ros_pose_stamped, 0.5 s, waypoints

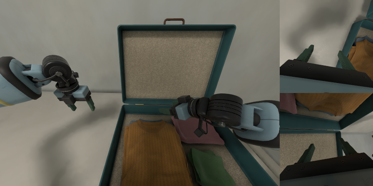R 532 -136 220, 68 45 -58, -55 84 0, 81. L 533 271 210, 14 0 -99, 0 -100 0, 81. Base. Head 0 34. Camera 205 -1 521, 83 0 -56, 0 -100 0
right_pose: {position: {x: 0.5318, y: -0.1365, z: 0.2196}, orientation: {x: -0.253, y: 0.851, z: 0.131, w: 0.441}}
right_gripper: {position: 0.0809}
left_pose: {position: {x: 0.5326, y: 0.2706, z: 0.2099}, orientation: {x: -0.997, y: 0.000, z: -0.073, w: 0.002}}
left_gripper: {position: 0.0806}
base: {forward: 0.0000, left: 0.0000, turn_left: 0.000}
head: {pan: 0.000, tilt: 0.600}

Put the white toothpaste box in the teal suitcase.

right_pose: {position: {x: 0.5320, y: -0.1359, z: 0.2197}, orientation: {x: -0.253, y: 0.851, z: 0.131, w: 0.441}}
left_pose: {position: {x: 0.5326, y: 0.2710, z: 0.2098}, orientation: {x: -0.997, y: 0.000, z: -0.072, w: 0.002}}
base: {forward: 0.0069, left: 0.0718, turn_left: 0.008}
